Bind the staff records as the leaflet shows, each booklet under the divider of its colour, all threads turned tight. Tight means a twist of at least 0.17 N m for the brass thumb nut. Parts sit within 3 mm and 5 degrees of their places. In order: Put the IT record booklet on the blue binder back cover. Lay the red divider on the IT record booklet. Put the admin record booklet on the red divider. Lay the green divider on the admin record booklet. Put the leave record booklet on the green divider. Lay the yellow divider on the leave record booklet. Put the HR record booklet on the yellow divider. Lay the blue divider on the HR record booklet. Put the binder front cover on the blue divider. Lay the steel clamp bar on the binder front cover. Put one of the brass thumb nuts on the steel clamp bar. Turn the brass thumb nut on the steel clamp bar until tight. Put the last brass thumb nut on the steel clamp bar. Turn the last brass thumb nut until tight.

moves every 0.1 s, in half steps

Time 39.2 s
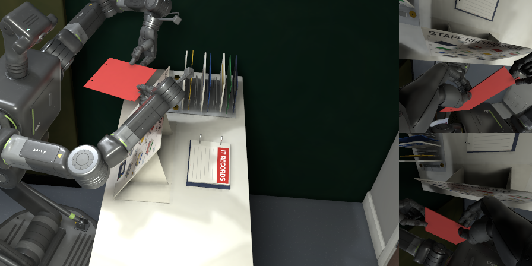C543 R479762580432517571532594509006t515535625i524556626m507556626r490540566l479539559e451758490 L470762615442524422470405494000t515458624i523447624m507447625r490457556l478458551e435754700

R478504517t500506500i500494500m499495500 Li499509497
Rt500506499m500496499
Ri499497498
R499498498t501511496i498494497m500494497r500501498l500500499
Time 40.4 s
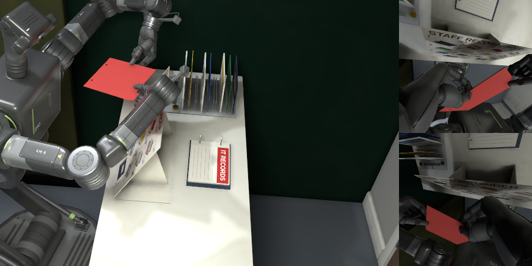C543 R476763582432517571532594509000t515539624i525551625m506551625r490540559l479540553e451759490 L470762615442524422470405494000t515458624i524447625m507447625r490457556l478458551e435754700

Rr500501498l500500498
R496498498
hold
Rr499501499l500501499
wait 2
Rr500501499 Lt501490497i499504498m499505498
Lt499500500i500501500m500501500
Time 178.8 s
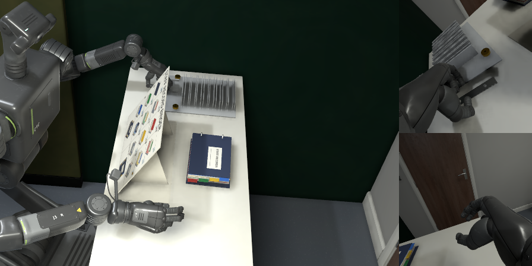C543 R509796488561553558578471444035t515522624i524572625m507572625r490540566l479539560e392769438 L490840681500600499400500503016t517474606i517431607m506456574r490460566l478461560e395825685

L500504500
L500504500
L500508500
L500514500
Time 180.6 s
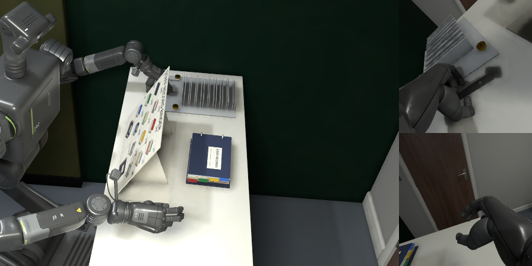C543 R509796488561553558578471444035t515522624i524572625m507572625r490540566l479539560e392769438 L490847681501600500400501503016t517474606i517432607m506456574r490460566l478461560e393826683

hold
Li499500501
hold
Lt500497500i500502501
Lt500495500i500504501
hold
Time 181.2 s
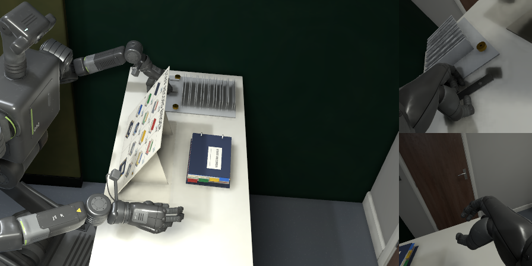C543 R509796488561553558578471444035t515522624i524572625m507572625r490540566l479539560e392769438 L490847681501600500400501503012t517472606i517433608m506456574r490460566l478461560e393827683

Li500505500
L497504500t500498500i501505500
Li501506500
Lt500498500i501506500
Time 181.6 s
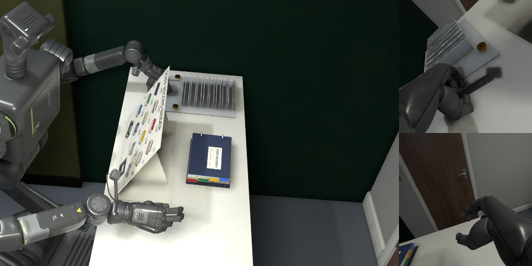C543 R509796488561553558578471444035t515522624i524572625m507572625r490540566l479539560e392769438 L490847681501600500400501503006t517468606i518438608m506456574r490460566l478461560e393827683

Lt500498500i500506500
Lt500501500i500501500
Lt501499498i501502498m500500499r500500499l501500499
Lt501496497i501504497m500500497r500500497l501500497
hold
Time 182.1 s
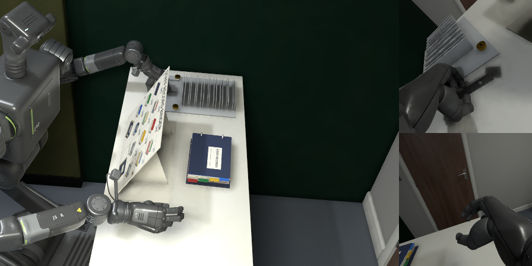C543 R509796488561553558578471444035t515522624i524572625m507572625r490540566l479539560e392769438 L490847681500600500400500503006t518469606i518440607m506456572r490460564l479461558e393826683

Li500505498m500500497r500500497l501500497
Lt500496498m500500497r500500497l501499497
L500504500m500500497
Lm500500497r500500497l500500498
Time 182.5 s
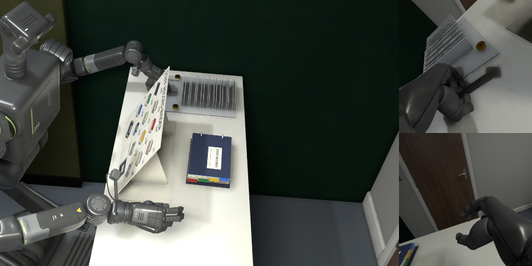C543 R509796488561553558578471444035t515522624i524572625m507572625r490540566l479539560e392769438 L490847681500600500400500503006t518468606i518439608m506456568r490460561l479460555e393826683

Lm500500497l500500498
Lm500500497r500499497l500500498
hold
Lm500499497r500499498l500499498
hold
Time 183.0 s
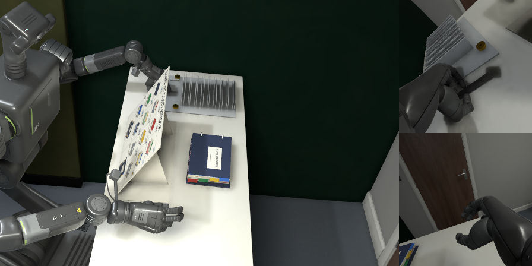C543 R509796488561553558578471444035t515522624i524572625m507572625r490540566l479539560e392769438 L490847681500600500400500503006t518468606i518439608m506456564r490459558l479460552e393826683

hold
L500498500r499499499l500499499
L500496500
L500490500
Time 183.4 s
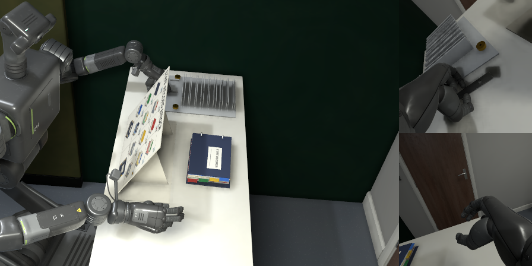C543 R509796488561553558578471444035t515522624i524572625m507572625r490540566l479539560e392769438 L490847681500600500400500503006t518468606i518439608m506455563r490458556l478459551e393826683

L500484500r500498499
L500478500
L500478500
L502476499
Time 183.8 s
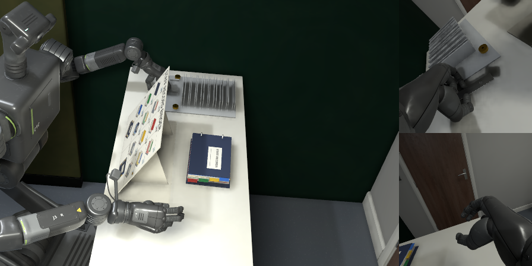C543 R509796488561553558578471444035t515522624i524572625m507572625r490540566l479539560e392769438 L490844681500600500400500503006t518468606i518439608m506455563r490457555l478458550e394825684

L502478499
hold
L500494500
hold
hold
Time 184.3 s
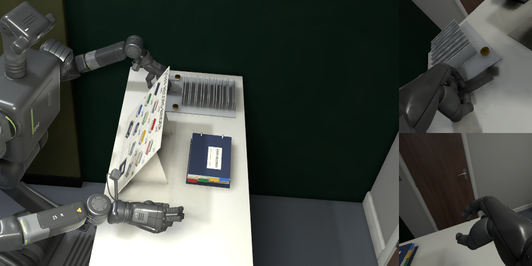C543 R509796488561553558578471444035t515522624i524572625m507572625r490540566l479539560e392769438 L490841681500600500400500503006t518468606i518439608m506455563r490457555l478458550e395825685

L499474496
L500450493
L506430488500508500500
L514432485500518500500
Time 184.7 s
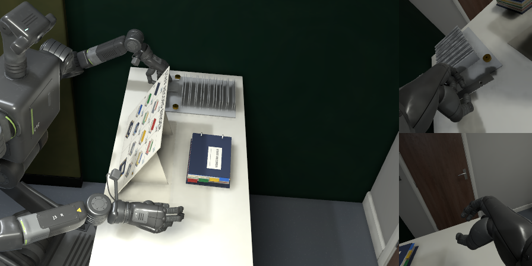C543 R509796488561553558578471444035t515522624i524572625m507572625r490540566l479539560e392769438 L490832679500600500400500506006t518468606i518439608m506455563r490457555l478458550e398822688

L524450485499528498500
L530472487497536500500
L534488489497540500500
L536490491497542500500
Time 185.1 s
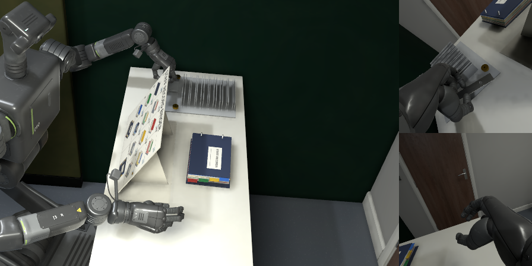C543 R509796488561553558578471444035t515522624i524572625m507572625r490540566l479539560e392769438 L496827677500600499404500529006t518468606i518439608m506455563r490457555l478458550e406816692

L536490491498542497500
L534490489498542497500
L534490489496542498500
L534490489497542500500
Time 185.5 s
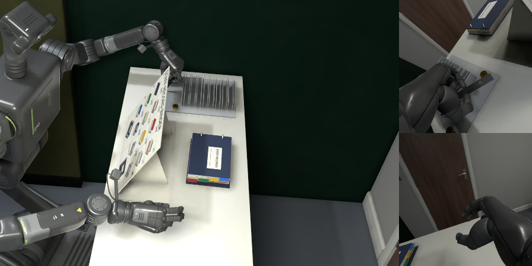C543 R509796488561553558578471444035t515522624i524572625m507572625r490540566l479539560e392769438 L503825675500600496417502555006t518468606i518439608m506455563r490457555l478458550e413811695

L534490489497542500500
L534490489498540497500
L534490489498540497500
L534490489498540497500t499496498
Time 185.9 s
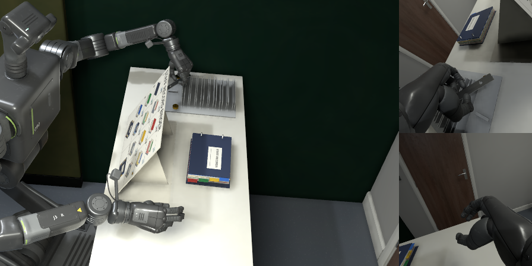C543 R509796488561553558578471444035t515522624i524572625m507572625r490540566l479539560e392769438 L510824673500600495435504576006t518468606i518439608m506455563r490457555l478458550e423803697

L530490490497538500500
L524492492499532498500
L514494495499518498500
hold
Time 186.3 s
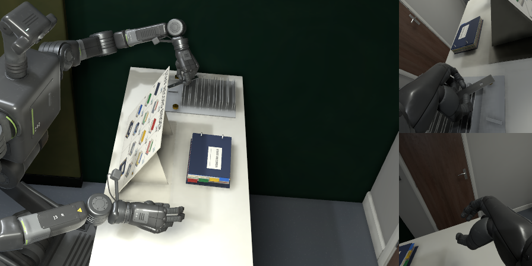C543 R510796488561553558578471444035t515522624i524572625m507572625r490540566l479539560e392769438 L514823672500600494449505586006t517468607i518439608m506455563r490457555l478458550e432799696

hold
L497496500
hold
hold
B500500499
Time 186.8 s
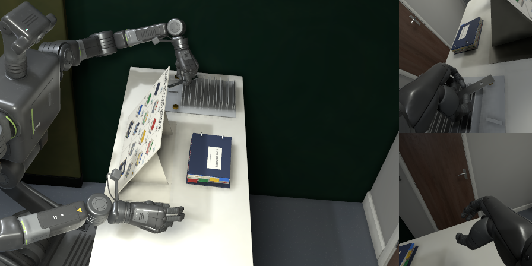C543 R510796488561553558578471444035t515522624i524572625m507572625r490540566l479539560e392769438 L514823672500600494449505586006t517468607i518439608m506455563r490457555l478458550e432799696

B498502493
B496506482
B493511468
B490516454
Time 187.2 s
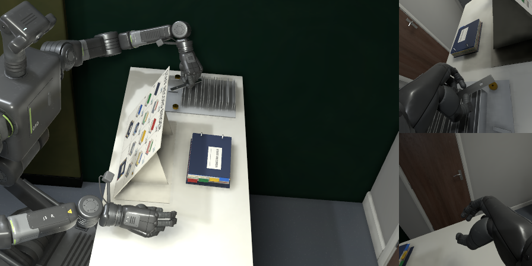C543 R503796483565553554574472439035t515522624i524572625m507572625r490540566l479539560e385769440 L519823666500600494455505589006t517468607i518439608m506455563r490457555l478458550e437799696

B488520443
B486523434
B485526427
B484528422
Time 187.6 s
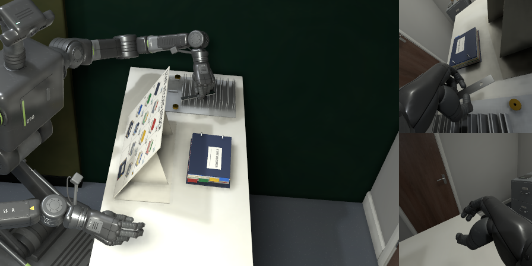C543 R480796472574553541561471426035t515522624i524572625m507572625r490540566l479539560e358769451 L531823649498600494473505596006t517468607i518439608m506455563r490457555l478458550e455799694

R498498501 B484528420
B484528421
B484527424
B485525430
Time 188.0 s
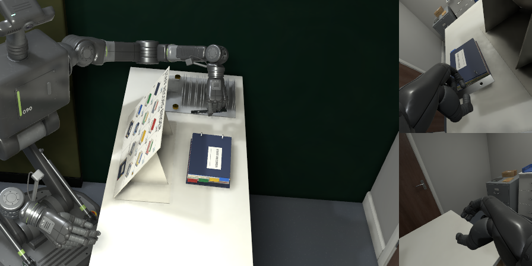C543 R452796466581553523543471415035t515522624i524572625m507572625r490540566l479539560e327769472 L541823626497600494495505600006t517468607i518439608m506455563r490457555l478458550e477799686

B487521438
B489518447
B491514458
B494510472
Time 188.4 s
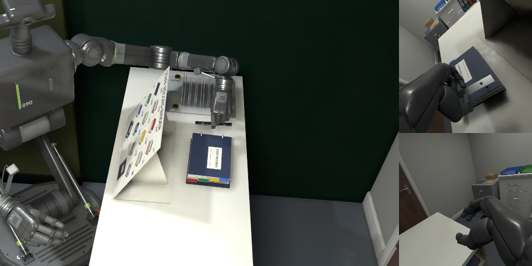C543 R433796465584553511531471409035t515522624i524572625m507572625r490540566l479539560e309769490 L544823611496600495509505599006t517468607i518439608m506455563r490457555l478458550e491799678

B497505486
hold
hold
hold
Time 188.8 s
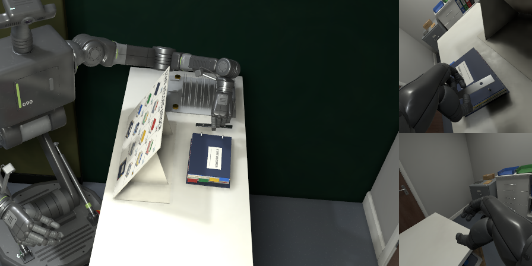C543 R431796464584553510529471409035t515522624i524572625m507572625r490540566l479539560e307769493 L545823609496600495510505599006t517468607i518439608m506455563r490457555l478458550e493799677

hold
hold
R498498501 L497518502505496504500
L495538504512492509500
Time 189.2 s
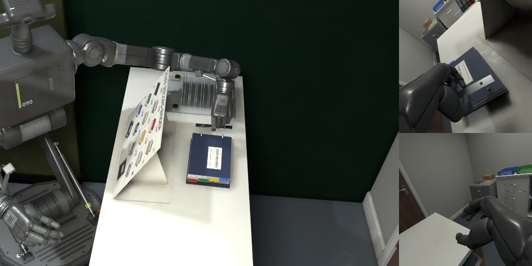C543 R432796464584553510529471409035t515522624i524572625m507572625r490540566l479539560e307769493 L544825609495600497509504600006t517468607i518439608m506455563r490457555l478458550e493799677

L497548502512492509500
L500536503506496505500
L498520501
hold
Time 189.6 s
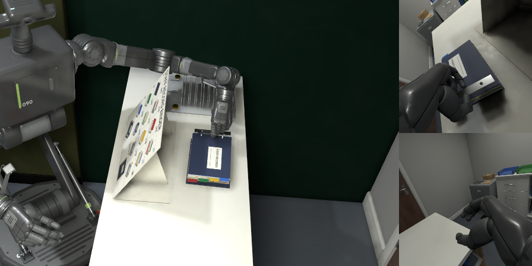C543 R432796464584553510529471409035t515522624i524572625m507572625r490540566l479539560e307769493 L544832610491600501506500600006t517468607i518439608m506455563r490457555l478458550e492801676

hold
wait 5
L497496500503498500500
L499500498506498501500
L499502498
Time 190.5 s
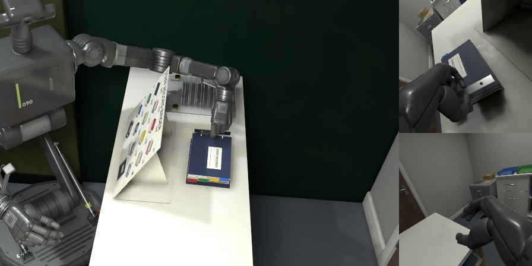C543 R432796464584553510529471409035t515522624i524572625m507572625r490540566l479539560e307769493 L544832610491600502505498600006t517468607i518439608m506455563r490457555l478458550e492800676

L499504498503500500500
hold
L500502500
L500500500
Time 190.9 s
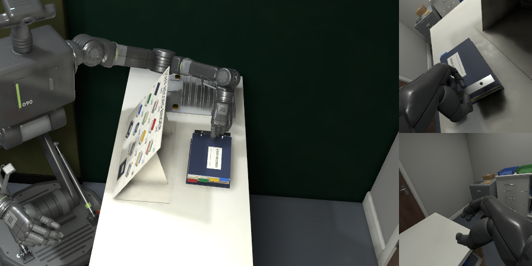C543 R432796464584553510529471409035t515522624i524572625m507572625r490540566l479539560e307769493 L544833609491599504505497600006t517468607i518439608m506455563r490457555l478458550e493801675

L499500498
L496498498t500496497i501505499
L496498501
L497500502
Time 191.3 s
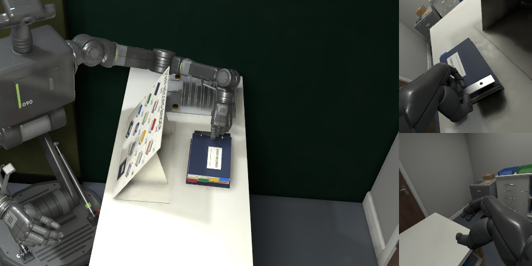C543 R432796464584553510529471409035t515522624i524572625m507572625r490540566l479539560e307769493 L544833609491599504505497600006t517468606i518439609m506455563r490457555l478458550e493801675

L500500503501502502500
hold
L500498500
L499498498
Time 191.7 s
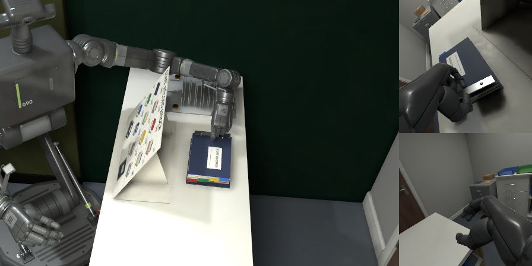C543 R432796464584553510529471409035t515522624i524572625m507572625r490540566l479539560e307769493 L544834610490599504506496600005t517467606i518439610m506455563r490457555l478458550e493801675

L497500500498496501500
Li501506496
L498502501500498503500
L500502500501502502500
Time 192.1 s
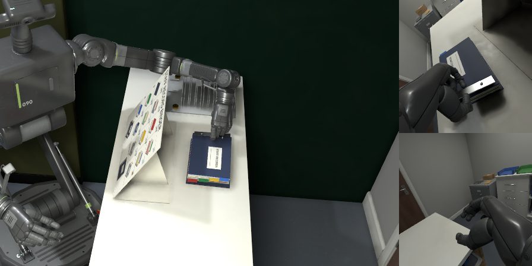C543 R432796464584553510529471409035t515522624i524572625m507572625r490540566l479539560e307769493 L544834610489599503504497600005t517467606i518439609m506455563r490457555l478458550e493801675

L500506500501502502500
L497506500500500503500
L497508500501500504500
L497506500
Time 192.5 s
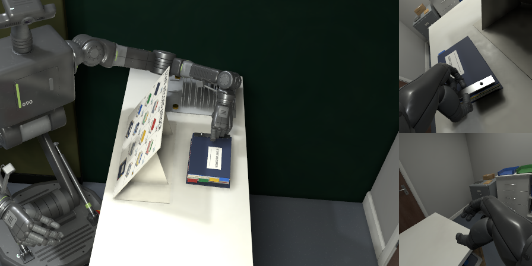C543 R432796464584553510529471409035t515522624i524572625m507572625r490540566l479539560e307769493 L544836610487599504505497600006t517467606i518439609m506455563r490457555l478458550e493802674

hold
hold
hold
Lt500498499i501505498
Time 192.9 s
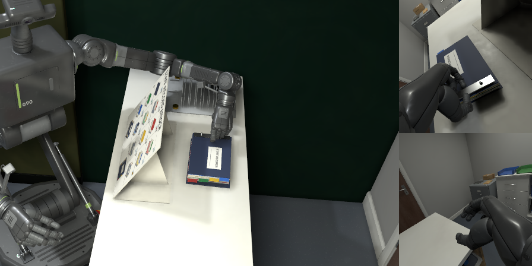C543 R432796464584553510529471409035t515522624i524572625m507572625r490540566l479539560e307769493 L544837610486599504505496600006t517467606i518439609m506455563r490457555l478458550e493802674

Lt500499499i500502499
Lt500501500i500499500
Lt500502500i500498500
Lt500502500i500497500
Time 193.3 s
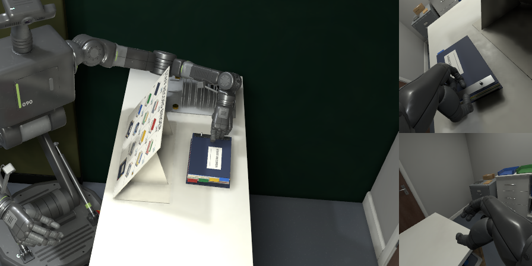C543 R432796464584553510529471409035t515522624i524572625m507572625r490540566l479539560e307769493 L544837609486599504505496600008t517469606i518438609m506455563r490457555l478458550e493802674

Lt500506500i499493499m500501504r500502504l501502502
Lm500502507l501502505
Lm500502507r500502507l500501504
Lm500500506r500500504l500501506
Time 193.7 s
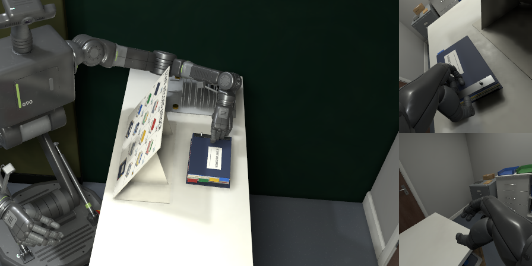C543 R432796464584553510529471409035t515522624i524572625m507572625r490540566l479539560e307769493 L544837609486599504505496600015t517474606i517431608m506457570r490459561l478460555e493802674

Lm500499504r500500503
Lm500499503r500500502
Lr500500502l501500502
L498492501m500500501r500500502
L497468502498500497500
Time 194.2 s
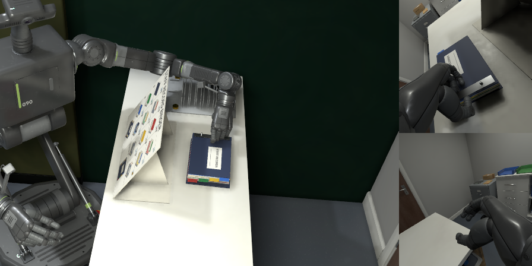C543 R432796464584553510529471409035t515522624i524572625m507572625r490540566l479539560e307769493 L544836609486599504505496600016t517474606i517431608m506456574r490459565l479461559e493802674

L495440506496500491500r500501501
L490430513494500482500
L486438515492500476500
L488462511494500482500
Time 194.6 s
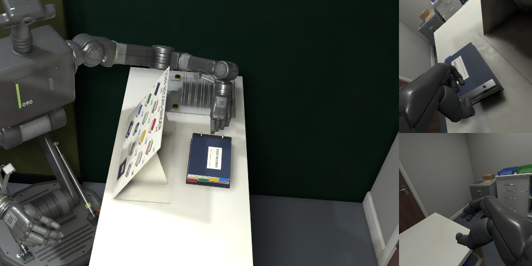C543 R432796464584553510529471409035t515522624i524572625m507572625r490540566l479539560e307769493 L543825611496600501505499600016t517474606i517431608m506457574r490460566l479461560e491798680

hold
hold
hold
hold
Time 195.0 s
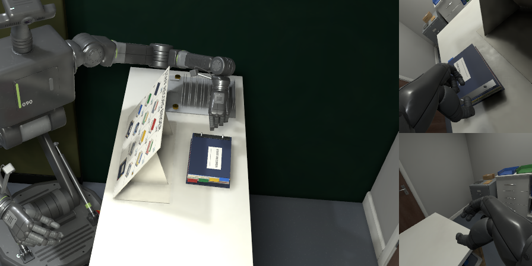C543 R432796464584553510529471409035t515522624i524572625m507572625r490540566l479539560e307769493 L543824612500600499505501600016t517474606i517431608m506457574r490460566l479461560e490798681

hold
Lt500502504i500496506m500500504
Lt500512514i500485515m499498521
Lt502525518i502472516m498478542
Lt501532512i506471509m500445544
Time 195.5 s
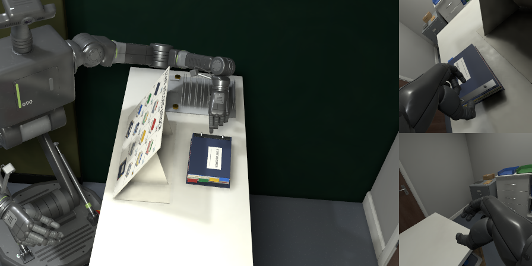C543 R432796464584553510529471409035t515522624i524572625m507572625r490540566l479539560e307769493 L543824612500600499505501600039t518487620i517414623m505453599r490460566l479461560e490798681

Lt498524503i505483502m501447527
Lt497512499i504494500m502464508
Lt497505498i502497499m501483499
Lm500492499
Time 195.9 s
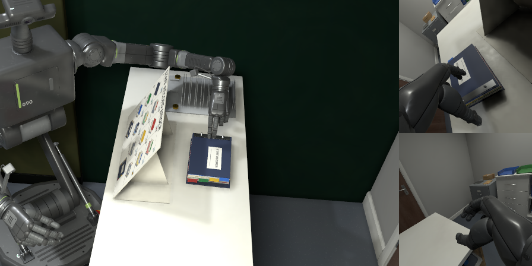C543 R432796464584553510529471409035t515522624i524572625m507572625r490540566l479539560e307769493 L543824612500600499505501600096t516511623i523396625m506398626r490460566l479461560e490798681

L495496504t499498501i501504501m500502500
L484492522498496504500t500492501i500511501m500511500
L469490545496492511500t500486501i500514501m500512500
L453492575490486523500t500486501i500511500m500511500
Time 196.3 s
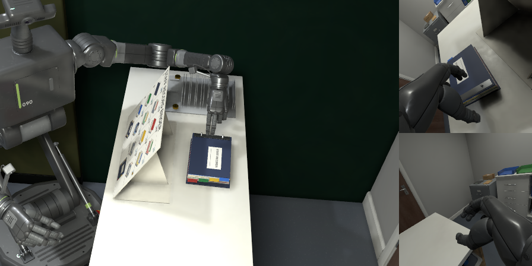C543 R432796464584553510529471409035t515522624i524572625m507572625r490540566l479539560e307769493 L540823615497600498503502600083t515503624i523406626m506405625r490460566l479461560e488800684

L443494597484478532500t500488500i500511500m500512500
L436498612480468530500t500487500i500511500m500512500
L430498617482460519500t500487500i500511500m500512500
L423500617490456500500t500489500i500511500m500512500
